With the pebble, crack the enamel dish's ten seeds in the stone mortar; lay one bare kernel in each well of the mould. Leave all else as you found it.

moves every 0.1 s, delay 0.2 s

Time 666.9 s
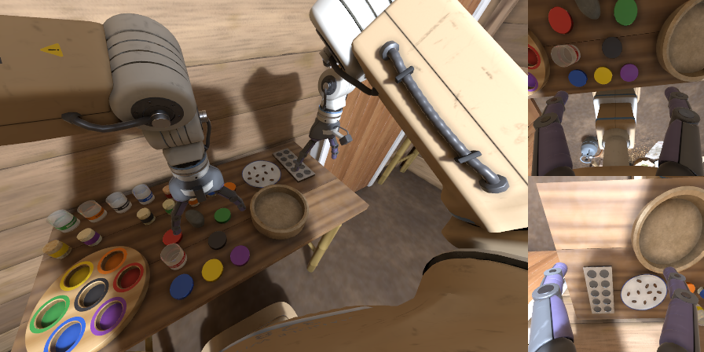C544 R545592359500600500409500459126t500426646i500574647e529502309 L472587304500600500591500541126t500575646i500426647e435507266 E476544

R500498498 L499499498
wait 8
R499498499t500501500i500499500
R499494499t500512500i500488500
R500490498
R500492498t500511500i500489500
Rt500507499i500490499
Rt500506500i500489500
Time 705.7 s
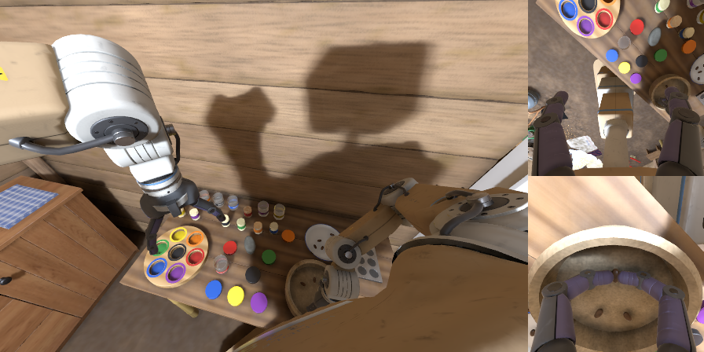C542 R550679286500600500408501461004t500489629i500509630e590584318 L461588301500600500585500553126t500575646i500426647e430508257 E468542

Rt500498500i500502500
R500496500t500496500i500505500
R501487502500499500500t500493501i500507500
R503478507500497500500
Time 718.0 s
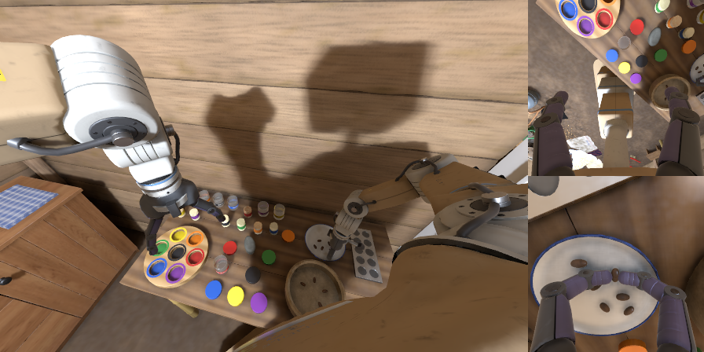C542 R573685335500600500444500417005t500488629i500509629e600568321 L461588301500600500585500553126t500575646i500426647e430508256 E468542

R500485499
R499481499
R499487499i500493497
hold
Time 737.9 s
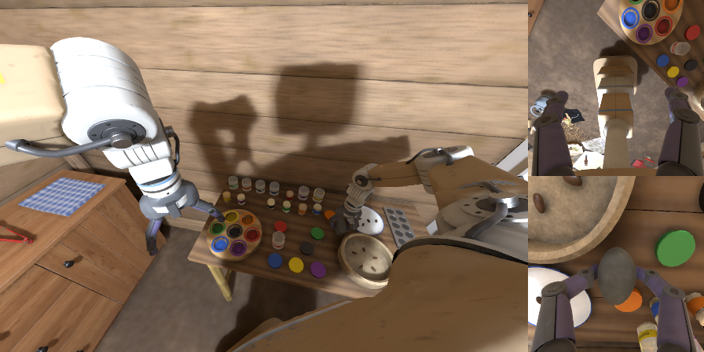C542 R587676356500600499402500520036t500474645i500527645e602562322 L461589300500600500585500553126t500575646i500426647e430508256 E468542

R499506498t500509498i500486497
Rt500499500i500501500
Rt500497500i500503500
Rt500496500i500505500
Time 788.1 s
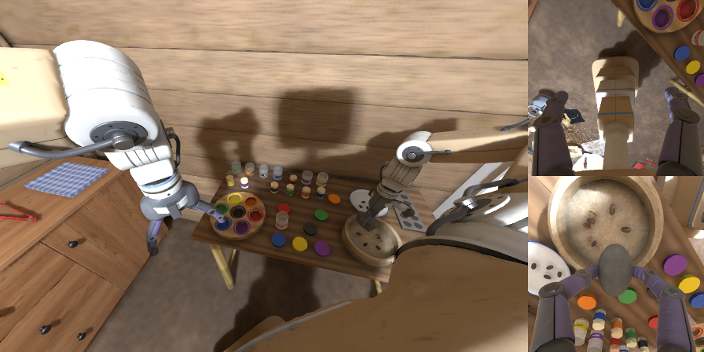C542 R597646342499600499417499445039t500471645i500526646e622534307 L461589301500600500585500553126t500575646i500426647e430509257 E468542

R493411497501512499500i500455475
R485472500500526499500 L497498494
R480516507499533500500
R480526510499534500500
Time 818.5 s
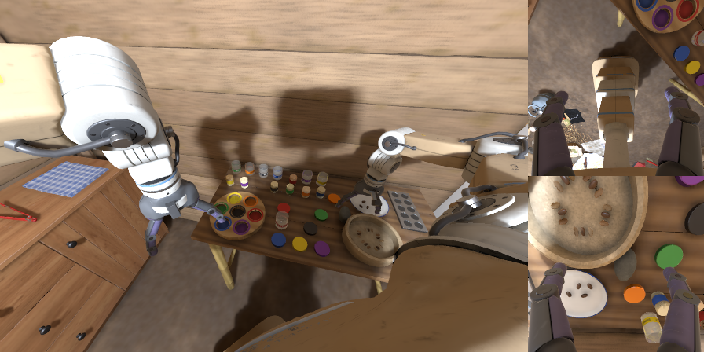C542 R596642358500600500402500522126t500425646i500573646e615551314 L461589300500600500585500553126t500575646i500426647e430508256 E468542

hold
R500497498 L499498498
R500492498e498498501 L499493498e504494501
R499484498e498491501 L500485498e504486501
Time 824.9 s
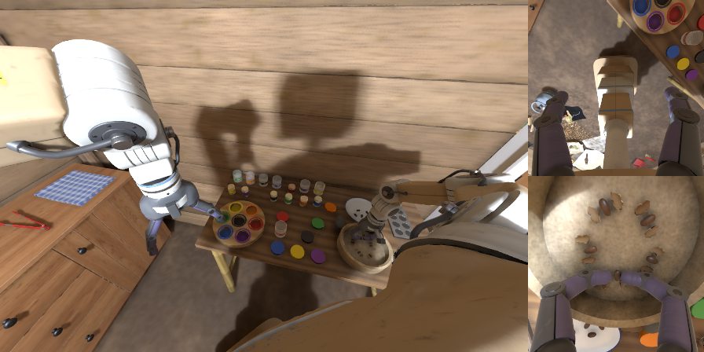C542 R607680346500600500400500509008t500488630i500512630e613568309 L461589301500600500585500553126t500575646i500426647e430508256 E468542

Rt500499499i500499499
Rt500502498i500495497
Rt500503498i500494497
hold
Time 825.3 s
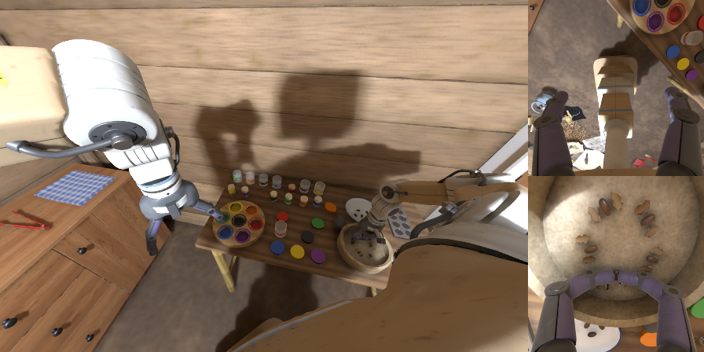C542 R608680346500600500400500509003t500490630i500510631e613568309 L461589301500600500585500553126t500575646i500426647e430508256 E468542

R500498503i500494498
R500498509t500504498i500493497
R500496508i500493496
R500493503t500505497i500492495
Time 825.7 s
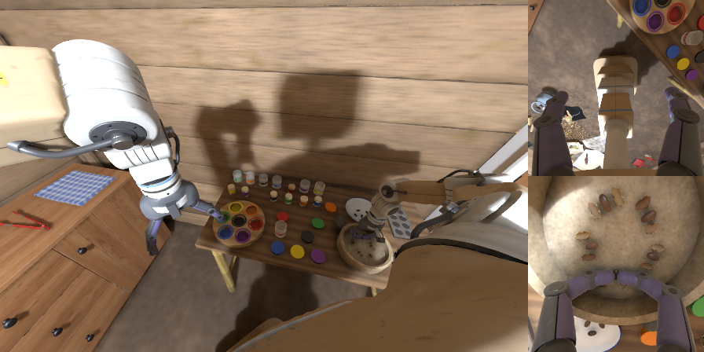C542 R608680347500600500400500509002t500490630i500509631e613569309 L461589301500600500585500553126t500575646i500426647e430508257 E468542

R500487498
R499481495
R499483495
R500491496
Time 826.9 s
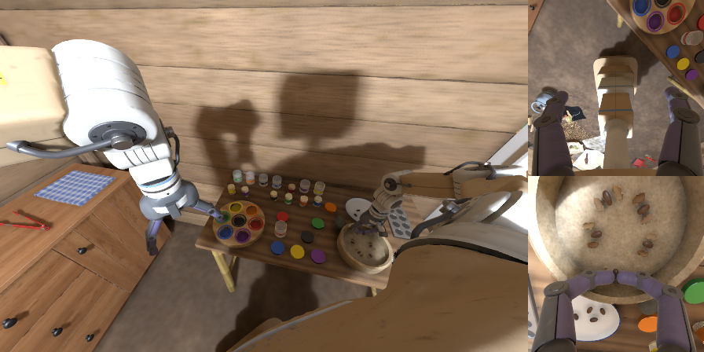C542 R608673349500600500400500506002t500490630i500509631e614564310 L461589301500600500585500553126t500575646i500426647e430508256 E468542

R510486517500485500500
R505491508501492499500
R502496501501497499500
hold
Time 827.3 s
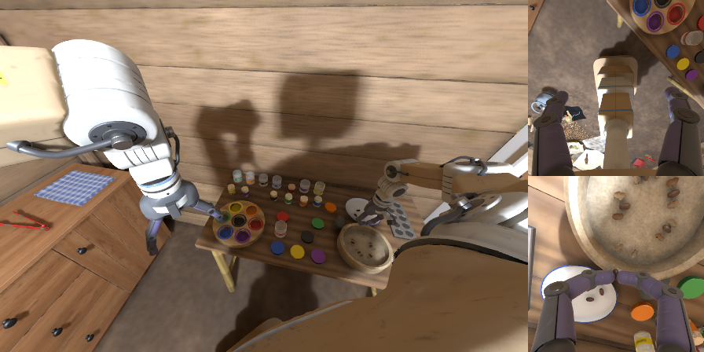C542 R613668357499600500401499483002t500490630i500509631e611564313 L461589300500600500585500553126t500575646i500426647e430508256 E468542

hold
hold
hold
R499497497
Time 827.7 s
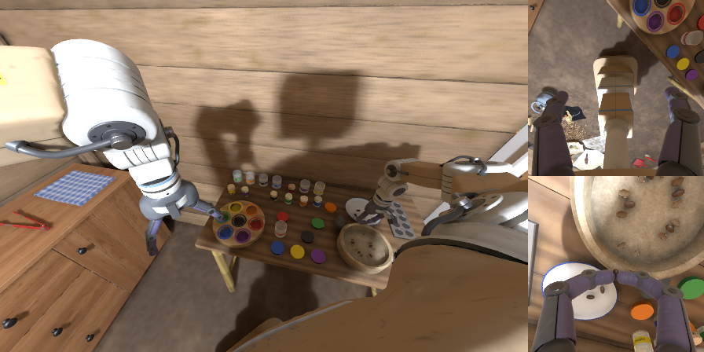C542 R613668358500600500402500482002t500490630i500509631e611564314 L461589300500600500585500553126t500575646i500426647e430508256 E468542

hold
hold
hold
hold
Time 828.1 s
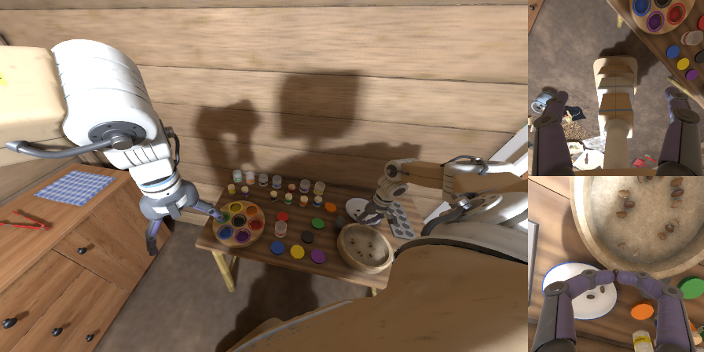C542 R613667357500600500402500482002t500490630i500509631e611564314 L461589300500600500585500553126t500575646i500426647e430508256 E468542

B500498500
B500492500
B500484500
B500475500
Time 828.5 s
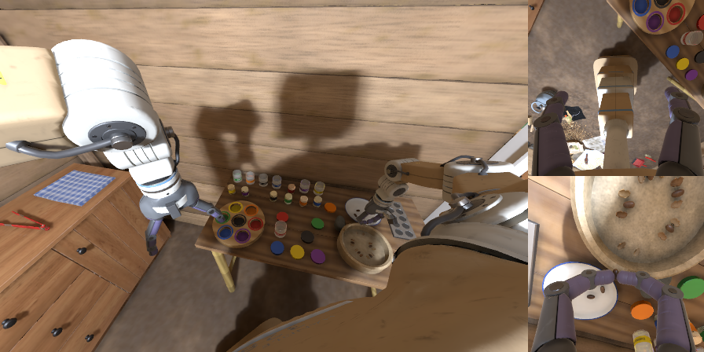C542 R614667358500600500402500482002t500490630i500509631e611564314 L461589301500600500585500553126t500575646i500426647e430508256 E468542

B499467500
B499459499
B499454499
B500450500
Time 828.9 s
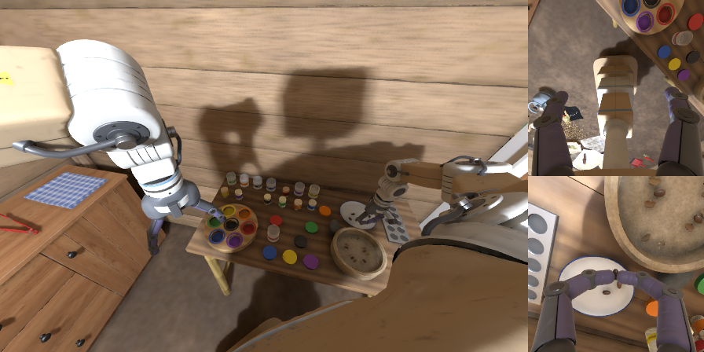C542 R614667358500600500402500482002t500490630i500509631e610564313 L461589301500600500585500553126t500575646i500426647e429508256 E468542

B500447500
B499446499
B499446499
B499445499
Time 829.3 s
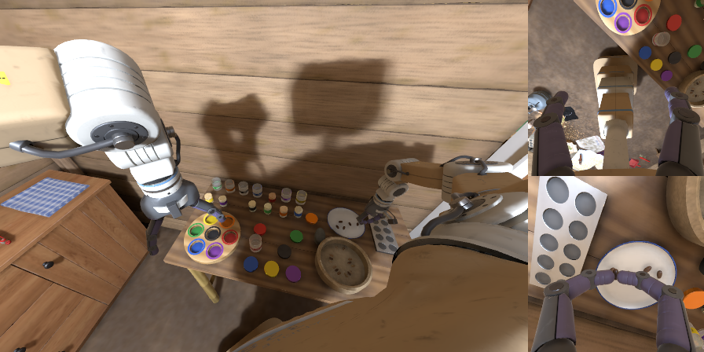C542 R613668357500600500402500482002t500490630i500509631e608564312 L461589301500600500585500553126t500575646i500426647e428508255 E468542

B499449499
B500454500
B500458500
B499465500
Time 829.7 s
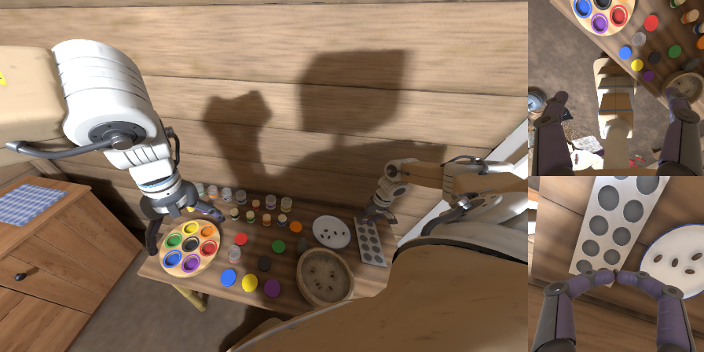C542 R613668357500600500402500482002t500490630i500509631e608564312 L460589300500600500585500553126t500575646i500426647e427508254 E468542

B499472500
B500481499
B500489499
hold
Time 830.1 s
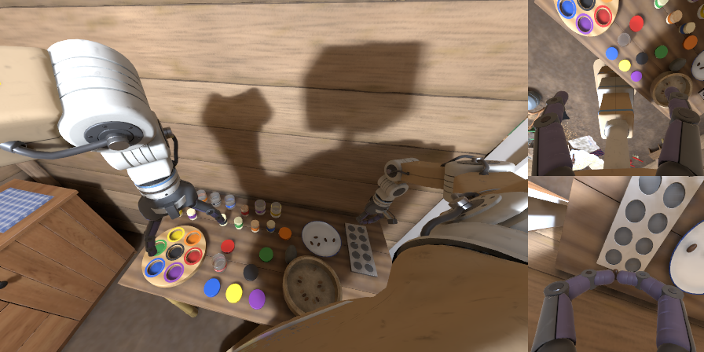C542 R613668357500600500402500482002t500490630i500509631e609563312 L460589300500600500585500553126t500575646i500426647e427508255 E468542

hold
hold
hold
hold
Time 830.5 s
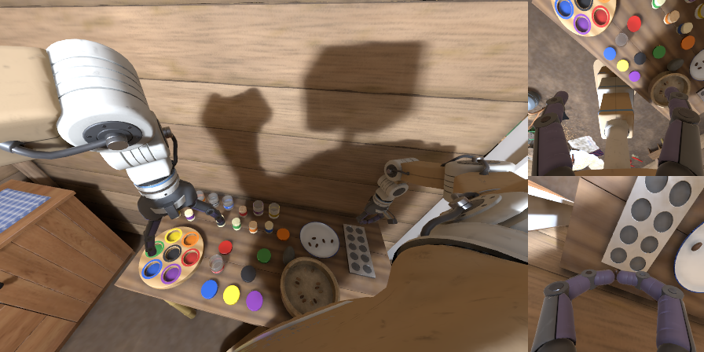C542 R613667357500600500402500482002t500490630i500509631e611563313 L460589300500600500585500553126t500575646i500426647e429508256 E468542

hold
hold
hold
hold
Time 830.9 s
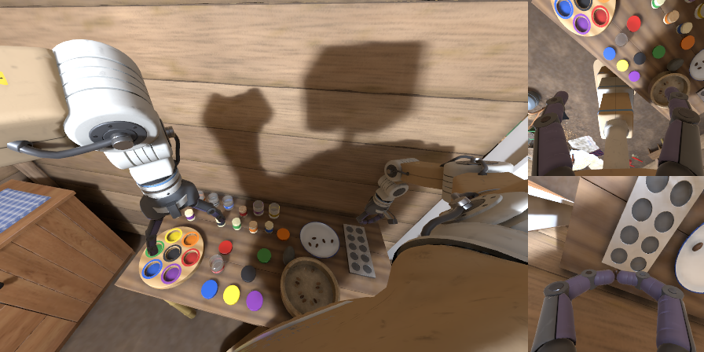C542 R613668357500600500402500482002t500490630i500509631e611564313 L461589300500600500585500553126t500575646i500426647e430508256 E468542

hold
hold
R497511497
R496523497
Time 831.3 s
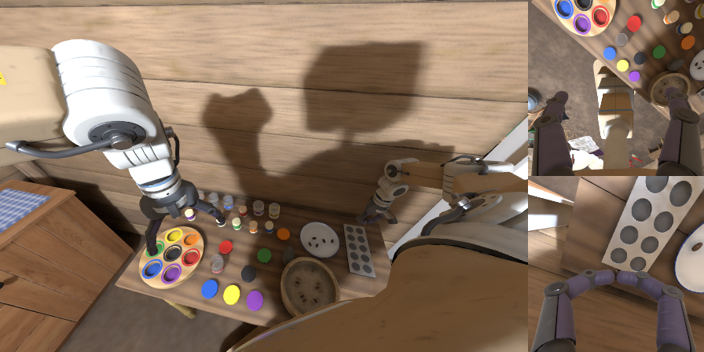C542 R613667357500600500402500482002t500490630i500509631e611564314 L461589300500600500585500553126t500575646i500426647e430508256 E468542

R496528498
R496528498
R497521498
R498513498
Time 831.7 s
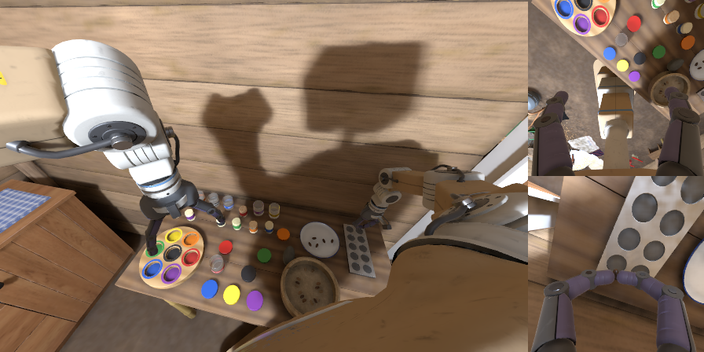C542 R612676357499600500402499482002t500490630i500509631e605571315 L461589301500600500585500553126t500575646i500426647e430508256 E468542

hold
R499499497500499500500
hold
hold
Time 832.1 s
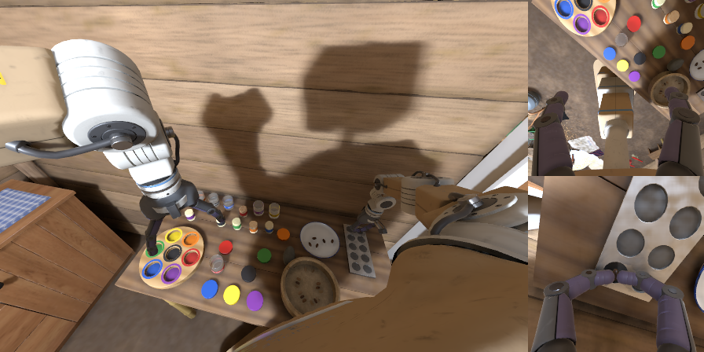C542 R612684357500600500402500482002t500490630i500509631e597578317 L461589300500600500585500553126t500575646i500426647e430508256 E468542

hold
hold
Rt500503498i500495497
Rt500501500i500499500
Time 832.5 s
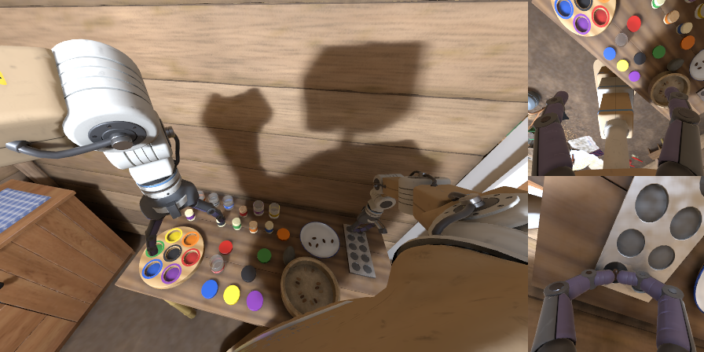C542 R612684357499600500402499481002t500490630i500509631e596578318 L461589300500600500585500553126t500575646i500426647e430508256 E468542

Rt500498500i500502500
R499495496t500496500i500504500
R496487493t500495500i500505500
R491478489
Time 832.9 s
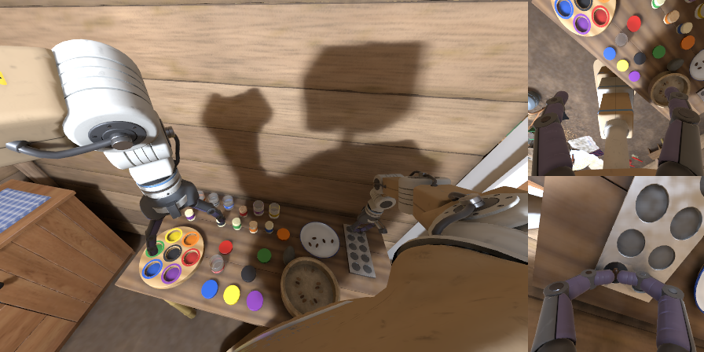C542 R612684357499600500402499481003t500489630i500509631e596578318 L461589300500600500585500553126t500575646i500426647e430508256 E468542

R482477480501499500500i500503500
R472480472501497500500e530480481
R463483465500496501500
R458487460499496501500
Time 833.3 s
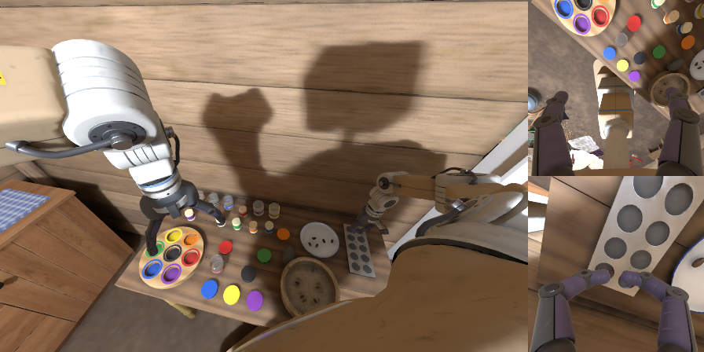C542 R606676351501600501402501480012t500485630i500514631e609570312 L461589300500600500585500553126t500575646i500426647e429508256 E468542

R454490455499495501500
R454492455500494501500
R455494456500494501500
R454496455499494501500
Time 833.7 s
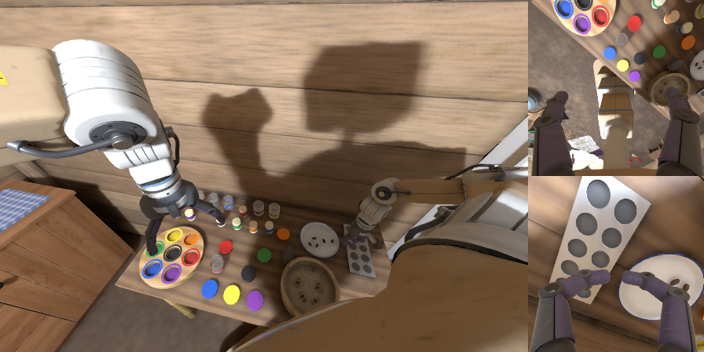C542 R591672337501600500403501475013t500485630i500514631e617563307 L461589301500600500585500553126t500575646i500426647e430508256 E468542

R455496455499494501500
R455496456499494500500
R456497457500494500500
R456498458500495500500e473537500
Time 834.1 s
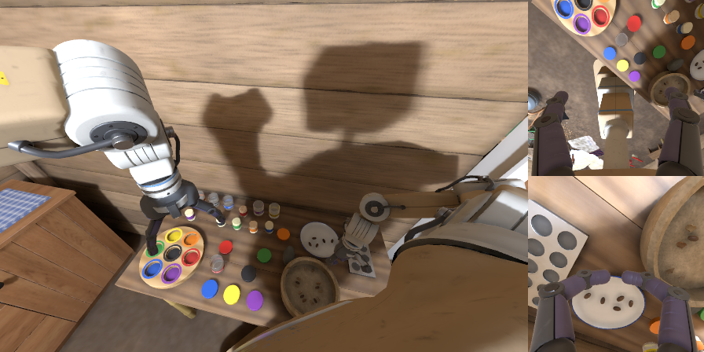C542 R569670315500600500406500465013t500485630i500515631e615569305 L461589301500600500585500553126t500575646i500426647e430508256 E468542

R460499460499496500500e467534504
R466499466499497500500e465528508
R472498472500498500500e466521510
R479498479e470513510
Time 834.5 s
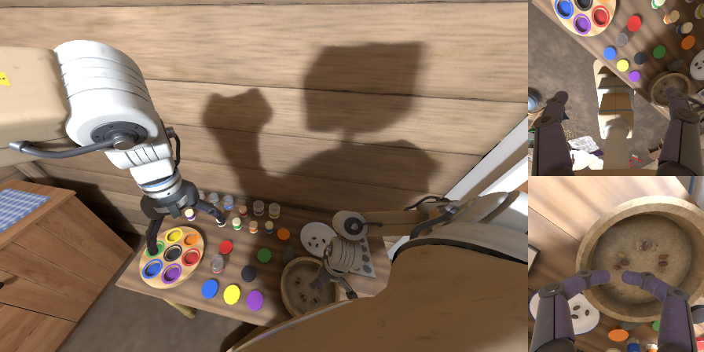C542 R551670298500600500409500459013t500485630i500515631e604585305 L461589301500600500585500553126t500575646i500426647e430508257 E468542

R487499486500499500500e479507508
hold
hold
hold
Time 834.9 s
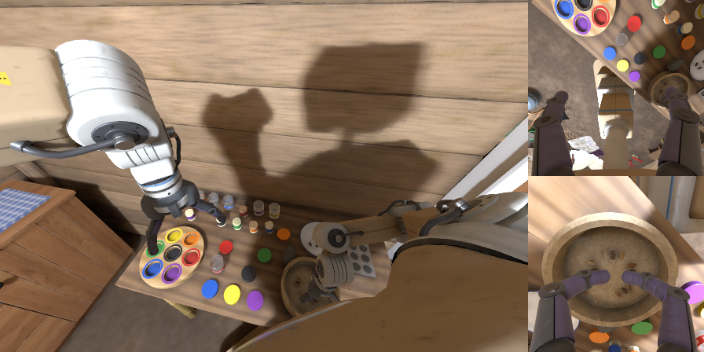C542 R544670291499600501410500457013t500485630i500515631e592591309 L461589301500600500585500553126t500575646i500426647e431508257 E468542

hold
hold
hold
hold
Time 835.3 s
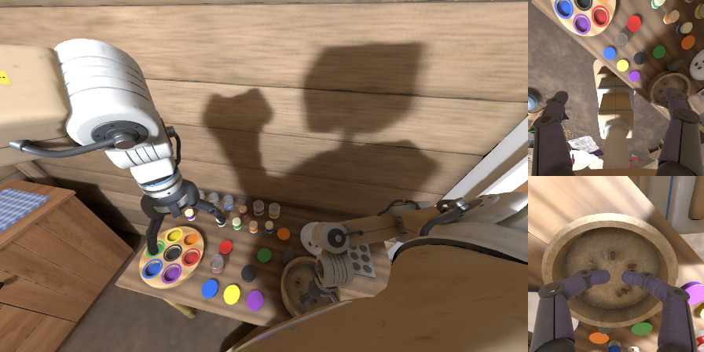C542 R544670291499600500410500457013t500485630i500515631e592591309 L461589301500600500585500553126t500575646i500426647e431508257 E468542

hold
R500499499
hold
hold
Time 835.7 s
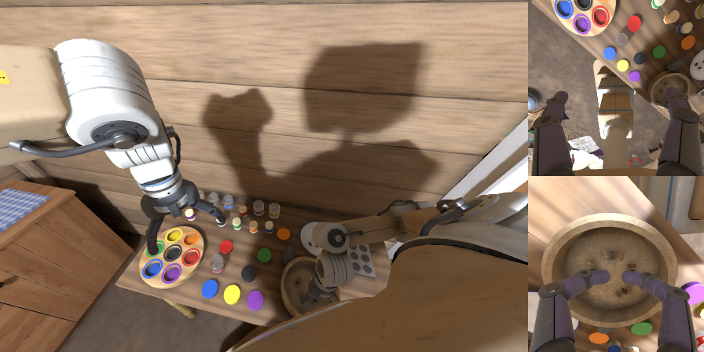C542 R544670291499600500410500457013t500485630i500515631e592591309 L461589301500600500585500553126t500575646i500426647e431508257 E468542

hold
R499511502e503497500
R499523505
R500522505500500500500
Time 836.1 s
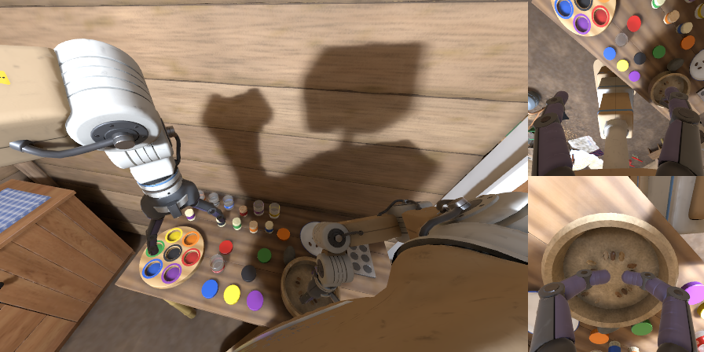C542 R544670291499600500410499457013t500485630i500515631e592591309 L461589301500600500585500553126t500575646i500426647e431508257 E468542

R501515502500500500500
R502507495
R503501491
R504499489
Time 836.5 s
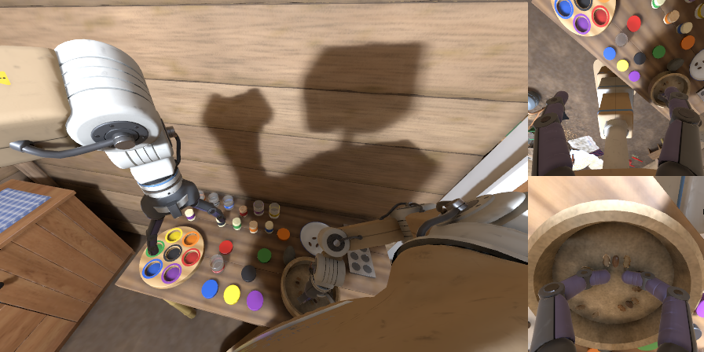C542 R544679293500600500410500457013t500485630i500515631e594592307 L461589301500600500585500553126t500575646i500426647e430508257 E468542

R503499490
R502499494
hold
hold
